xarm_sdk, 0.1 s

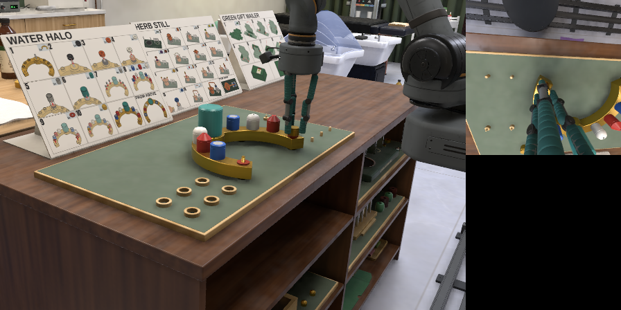R 435 79 72, 0 1 -100, -74 68 0, 27. Base. Camera -84 1132 426, 52 -78 -35, -83 -56 4
arm.set_servo_cartesian([435.2, 78.6, 72.3, 179.7, 0.2, -132.5])
arm.set_gripper_position(181)
base.move(0.0, 0.0, 0.0)

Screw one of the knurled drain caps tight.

arm.set_servo_cartesian([435.1, 78.6, 72.5, 179.7, 0.2, -141.5])
arm.set_gripper_position(283)
